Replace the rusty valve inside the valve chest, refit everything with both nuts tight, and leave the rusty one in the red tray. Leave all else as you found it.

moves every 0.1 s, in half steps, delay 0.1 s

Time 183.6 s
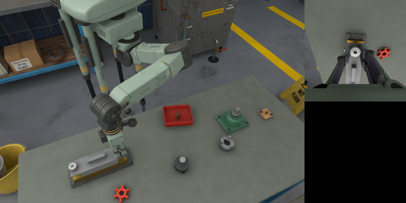C550 R462679338500600500544500410026e521625406

R500500500500524500495
R500500500500568500500
R500500500500600500500
R500500500500610500500
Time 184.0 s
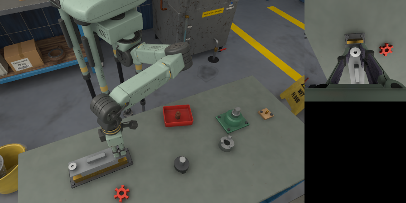C550 R462680338500600500522500402026e521627405

R500500500500612500500e507536486
R500500500500610500500
R500500498500610500500
R500500498500608500500
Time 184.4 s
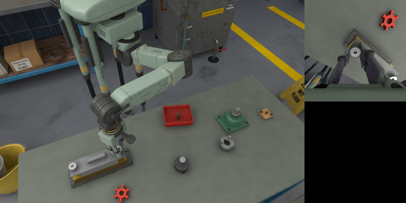C550 R462680338500600500443500418026e523634403

R500500498500608500500
R500500498500610500500
R500500498500612500500e500506498
R500500498500610500500
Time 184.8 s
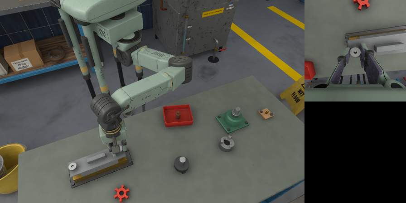C550 R462680338500600500401500486026e523639401

R500500498500610500500
R498500498500612500500e498492502
R498500498500610500500
R498500498500612500500e500502500
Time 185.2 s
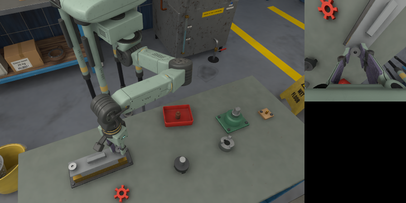C550 R462680338500600500423500563026e523639401

R498500498500610502500e500504498
R498500500500608502500e500494502
R498500500500610500500
R498500500500612500500e500500500
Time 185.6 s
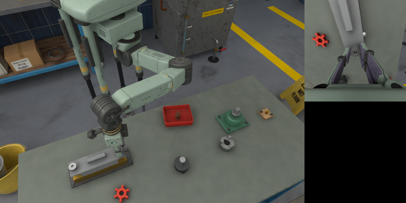C550 R462680338500600500494500600026e523639401

R498500500500610500500e498490502
R498500500500612500500
R498500500500610500500e500504498
R498500500502608500500e498492502
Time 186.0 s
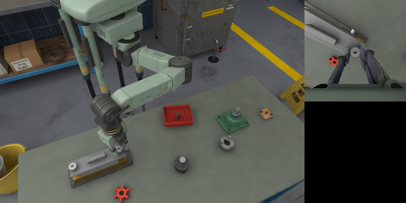C550 R462680337500600500570500571026e523639401

R498500500502610500500
R500500500502612500500
R500500500500612500500
R500500500500608500500
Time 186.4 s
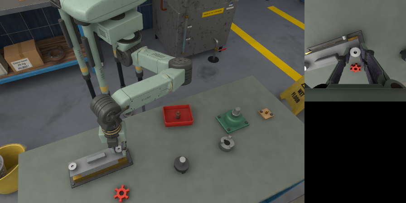C550 R462680337500600500600500496026e523641400

R500500500500586500500
R500500500500544500500
hold
hold
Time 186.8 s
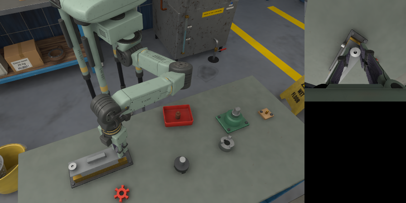C550 R462680338500600500581500441026e523644399

R500500500500498500510
hold
hold
hold
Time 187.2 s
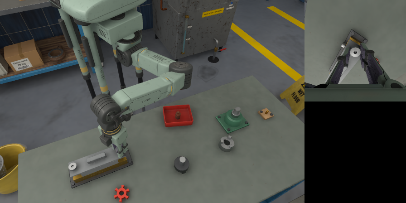C550 R462680338500600500581500441029e523644399

R500500500500494500500e500488504
R500500500500456500500e499456514
R500500500500412500500
R500498500500392500500
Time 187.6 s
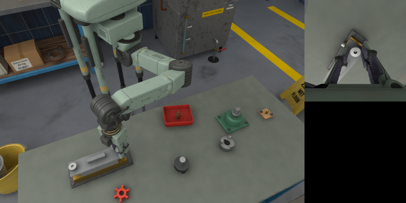C550 R462680337500600500588500453036e523640400

R500500500500392502500
R500500500500390500500e498484506
R500500502500388500500
R500500500500390500500
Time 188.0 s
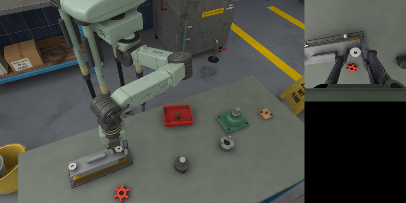C550 R462680338500600500595500532036e523634402

R500500500500390500500
R502500500500390500500e498484506
R500498500500392500500e500494504
R500500500500392500500e502508498
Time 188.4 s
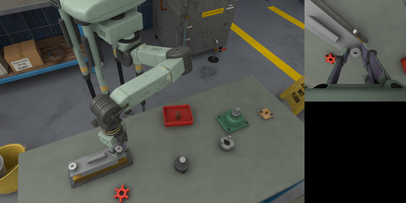C550 R462680338500600500540500592036e522630404

R500500500500390500500
R500500500500392500500e502504500
R500500500500388500500e502502500
R500502500500390500500e500494504
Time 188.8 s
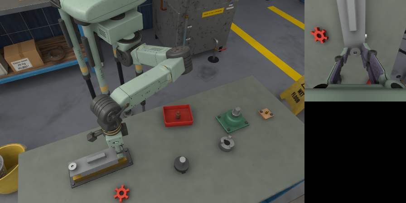C550 R462680338500600500460500592036e522630404

R500500500500390498500e500500500
R500498500500392498500
R500500500500392500500e502506498
R502500500500390500500
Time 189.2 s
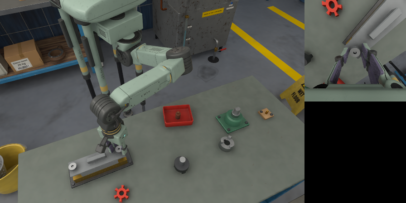C550 R462680338500600500406500533036e521629404

R500500500500390500500e502504500
R500498500500390500500e502506498
R500500500500390500500
R500502500500392500500e500500500
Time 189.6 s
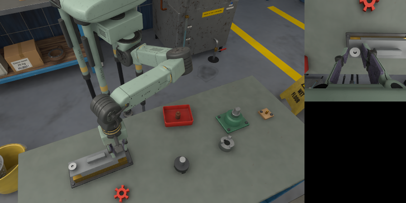C550 R462680338500600500412500452036e522630404

R500500500500392498500e500504500
R500500500500392500500e500504498
R500500500500388500500e500500500
R500500500500392500500
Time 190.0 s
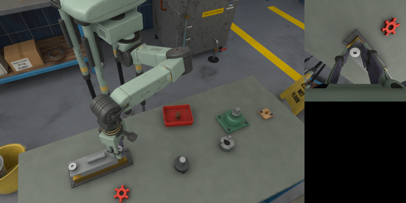C550 R462680337500600500475500403036e522630404

R500500500500396500486
R500498500500436500500e496486506
R500500500500476500500
hold
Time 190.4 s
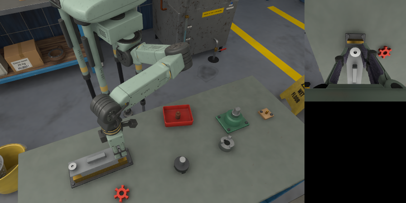C550 R462680338500600500542500409033e521626405

hold
hold
R500500500500508500495
R500500500500546500500
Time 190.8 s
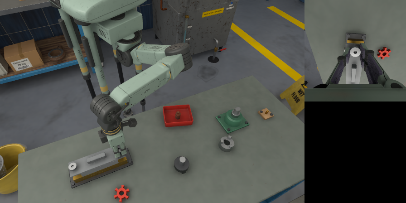C550 R462680338500600500543500410026e521627405

R500500500500588500500
R500500500500606500500
R500500500500608500500
R500500500500610500500
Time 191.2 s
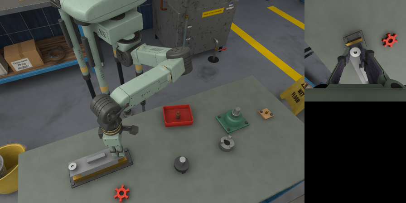C550 R462680338500600500491500400026e522631404

R500500498500610500500
R500500498500612500500e503532488
R500500498500610500500
R500500498500608500500
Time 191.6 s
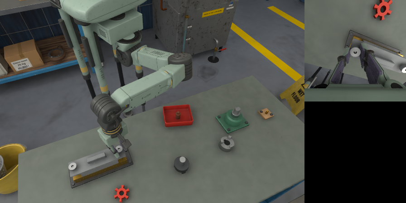C550 R462680338500600500420500440026e523637402

R500500498500612500500e500502498
R500500498500612500500
R500500498500610500500
R498500498500612500500e498492502
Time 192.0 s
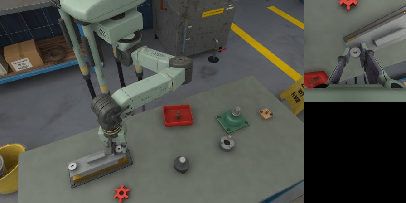C550 R462680338500600500401500517026e523639401

R498500498500608500500
R498500498500610500500
R498500500500610500500e498496500
R498500500500610500500e500488506
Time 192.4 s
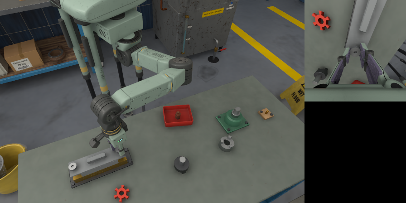C550 R462680338500600500446500584026e523640400

R498500500500608500500
R498500500500612502500e500500500
R498500500500612502500e500492502
R498500500500608500500
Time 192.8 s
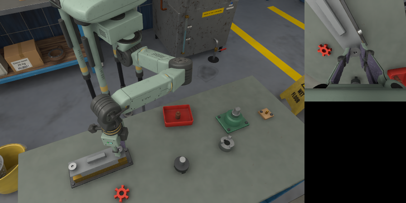C550 R462680338500600500527500596026e523639401

R498500500500610500500e498500498
R498500500500610500500e498492502
R498500500500610500500
R500500500500612500500e500510496
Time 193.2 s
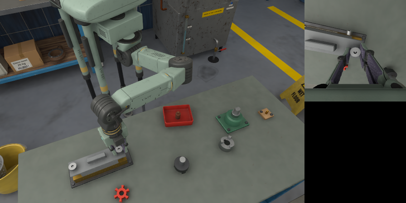C550 R462680337500600500588500547026e523639401

R500500500500612500500e498494500
R500500500500610500500
R500500500500602500500
R500500500500564500500
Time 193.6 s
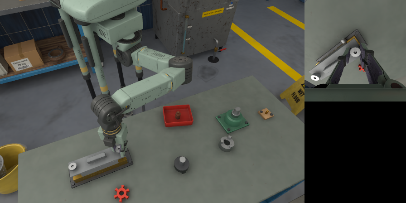C550 R462680337500600500594500466026e523640401

R500500500500524500500
hold
hold
R500500500500500500510
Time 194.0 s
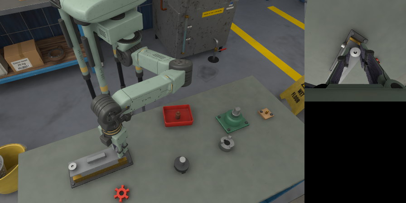C550 R462680338500600500580500441026e523641400

hold
hold
hold
R500500500500492500500
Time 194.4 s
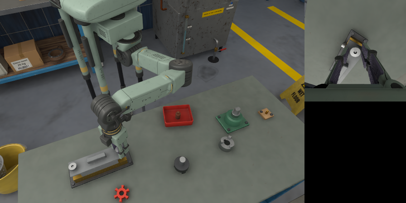C550 R462680338500600500580500440036e523641400

R500500500500450500500
R500500500500408500500
R500500500500388500500
R500500500500384500500
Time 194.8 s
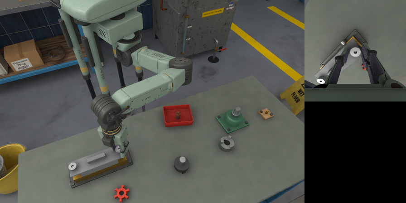C550 R462680338500600500596500473036e523639401

R500500500500382500500e497466512
R500500500500382500500
R500500502500382500500
R500500500500386500500
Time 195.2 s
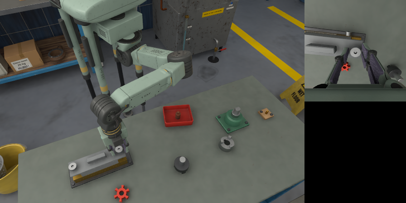C550 R462680337500600500582500557036e522633403

R500500500500384500500e500496502
R502500500500382500500
R502500500500384500500e502506500
R500498500500382500500
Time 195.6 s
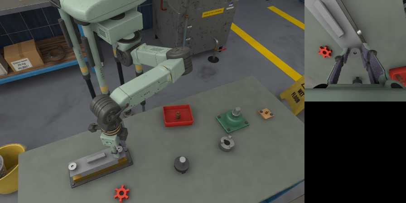C550 R462680338500600500510500599036e522629404

R498500500500384500500e502504500
R500500500500390500478e502504498
R500502500500434500500
R502500500500476500500
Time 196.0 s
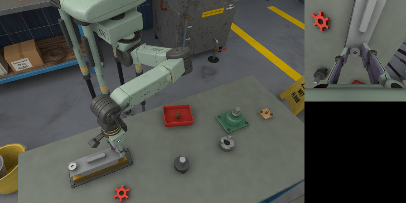C550 R462680338500600500431500572036e522630404

hold
hold
hold
hold
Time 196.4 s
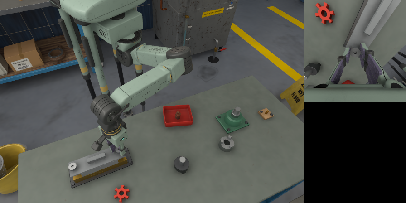C550 R462680337500600500423500564026e522630404

hold
R500498500500508500500
R500500500500540500500
R500500500500574500500
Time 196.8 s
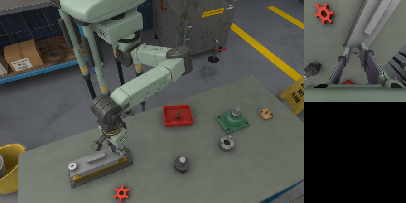C550 R462680337500600500425500566026e522630404

R500500500500590500500
R500500500500594500500
R500500500500594500500
R500500500500592500500
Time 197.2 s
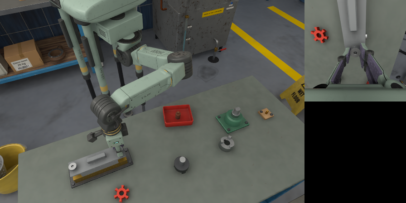C550 R462680338500600500478500598026e523635402

R500500500500594500500
R500500500500596500500
R500500500500596500500
R500500500500594500500e500496502
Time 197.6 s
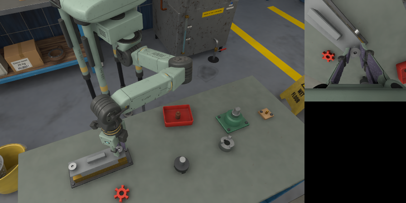C550 R462680338500600500546500589026e523639401

R500500500500594500500
R500500500500590500500
R500500498500588500500e498500498
R500500498500580500500e498482506
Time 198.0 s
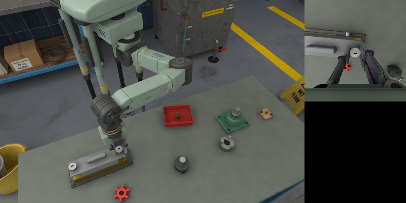C550 R462680338500600500592500538026e523641400

R500498498500570500500
R500498498500556500500
R500498498500544500500
R500498498500532500500
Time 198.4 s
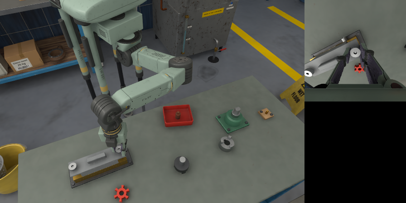C550 R462680338500600500599500488026e523640401

R500498500500520500500
hold
hold
R500498498498504500516
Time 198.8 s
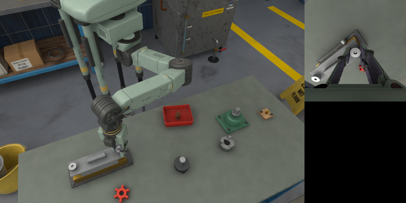C550 R462680338500600501596500474026e523640400

hold
R500498498500502500500
hold
hold
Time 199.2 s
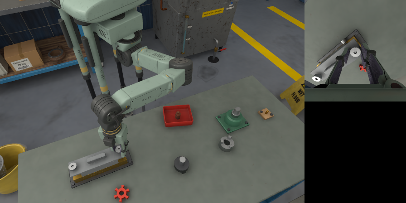C550 R462680337500600500596500472037e523640400

hold
R500498500500496500500
R500486500500478500500
R498472500500454500500
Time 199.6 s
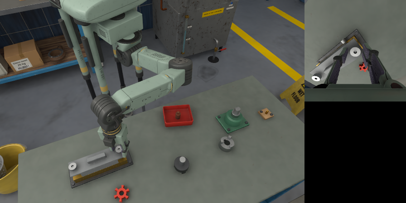C550 R462680337500600500597500476042e523640400

R486464495500430500500
R470462489500410500500
R451474480500404498500
R437488475500402500500
